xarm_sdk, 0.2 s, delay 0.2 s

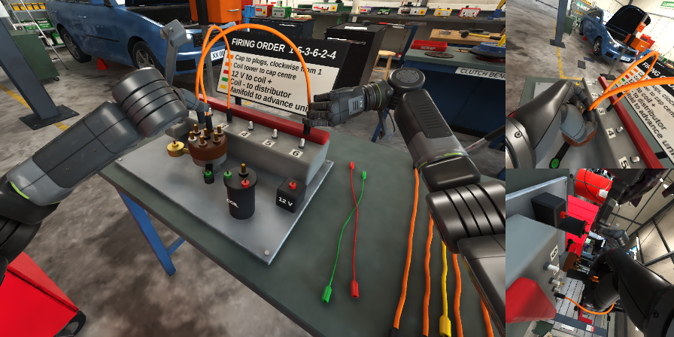R 674 -132 194, 53 78 -34, -81 58 6, 0, tips 18 36 106, 19 53 108, 7 45 62, -10 43 56, -22 42 51. L 653 121 234, 69 -49 -53, -58 -81 0, 0, tips 18 -36 106, 19 -54 108, 6 -46 62, -10 -43 56, -22 -42 51. Base. Head 0 30. Camera 175 0 443, 76 0 -65, 0 -100 0
right.set_servo_cartesian([673.9, -131.9, 194.2, 170.3, 69.5, -134.4])
right.set_gripper_position(0)
right.move_thumb(18.2, 36.2, 105.9)
right.move_index(19.0, 53.1, 108.3)
right.move_middle(6.8, 45.2, 62.3)
right.move_ring(-10.5, 43.3, 55.6)
right.move_little(-22.0, 41.8, 50.8)
left.set_servo_cartesian([653.0, 120.7, 233.6, 179.8, -57.9, -35.4])
left.set_gripper_position(0)
left.move_thumb(18.0, -36.2, 106.1)
left.move_index(18.8, -54.2, 107.9)
left.move_middle(6.4, -45.6, 62.1)
left.move_ring(-10.3, -43.4, 55.7)
left.move_little(-22.0, -41.9, 50.5)
base.move(0.0, 0.0, 0.0)
head.move(-0.1, 30.0)

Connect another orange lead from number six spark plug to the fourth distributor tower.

right.set_servo_cartesian([679.1, -129.3, 181.3, 165.2, 69.1, -139.2])
right.move_thumb(19.3, 49.3, 98.8)
right.move_index(22.0, 40.1, 99.2)
right.move_middle(6.8, 45.2, 61.3)
right.move_ring(-10.7, 42.9, 55.6)
right.move_little(-22.0, 41.8, 49.8)
left.set_servo_cartesian([652.6, 123.2, 228.2, 179.9, -57.9, -35.7])
left.move_thumb(19.0, -49.2, 99.1)
left.move_index(21.8, -41.3, 99.9)
left.move_middle(6.4, -45.7, 61.4)
left.move_ring(-10.4, -43.6, 55.6)
left.move_little(-22.4, -41.9, 50.6)
base.move(-0.1, 0.1, 0.0)
head.move(-0.2, 30.1)
